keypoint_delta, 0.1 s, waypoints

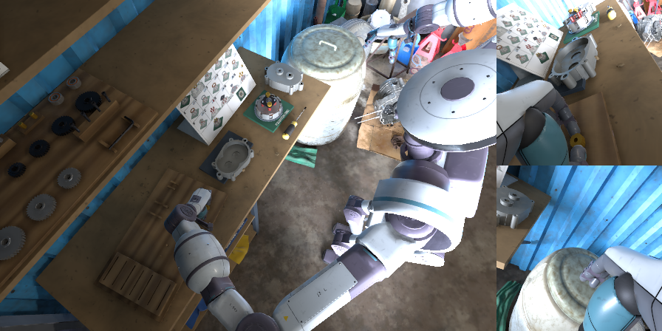R 560 1033 1072, 1 100 0, -68 0 73, 119, tips 21 -14 152, 30 130 154, 6 130 155. L -236 1170 372, 0 100 1, -18 1 -98, 6, tips 25 -38 132, 27 -74 134, 9 -54 88. Base. Camera 1185, -5 90 43, 100 5 0

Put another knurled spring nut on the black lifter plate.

R500500500t500500500 L500480500501500505499500495t500493498i501508499m500500493 B500499500
